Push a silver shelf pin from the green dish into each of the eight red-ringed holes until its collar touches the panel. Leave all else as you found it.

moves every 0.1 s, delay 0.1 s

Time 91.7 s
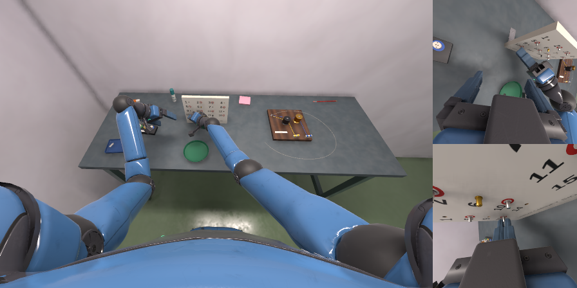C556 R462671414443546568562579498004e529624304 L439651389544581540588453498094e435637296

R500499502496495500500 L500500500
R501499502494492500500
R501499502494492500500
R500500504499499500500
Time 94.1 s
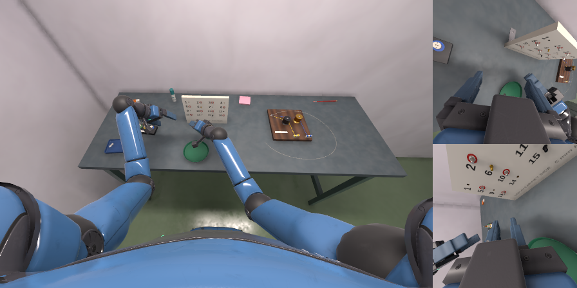C556 R471662390441547566561579498032e540643280 L439652389544581540588453498094e434637295

R505493489500499500540
R502497495500499500540
hold
R500499500
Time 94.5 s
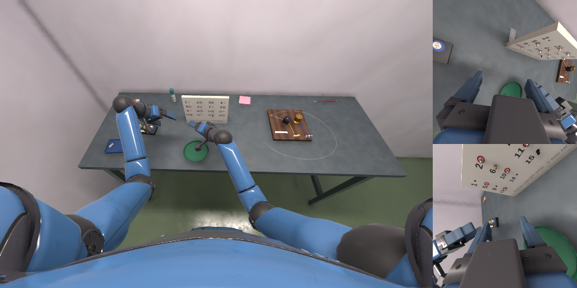C556 R474658384441547566562579499072e543646274 L439652389544581539588453498094e435637295

hold
hold
hold
hold
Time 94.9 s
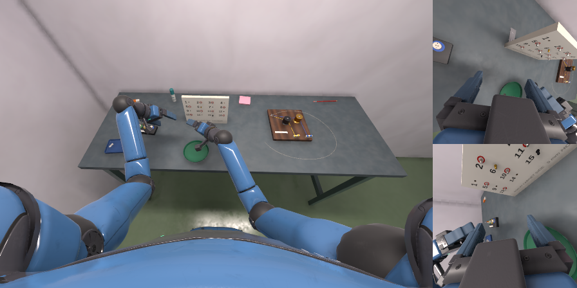C556 R474658384441547566562579499094e543645274 L439652389544581540588453498094e435636295

hold
hold
hold
hold
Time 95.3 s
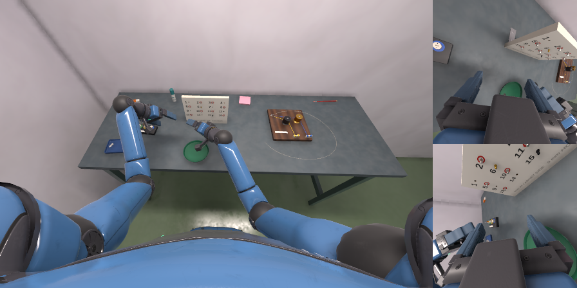C556 R474658384441547566562579499094e543645274 L439652388544581540588453498094e435636295

hold
hold
hold
hold
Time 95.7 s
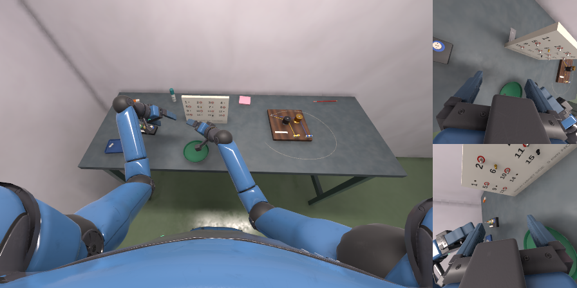C556 R474658384441547566562579499094e543645274 L439652388544581540588453498094e435636295

done
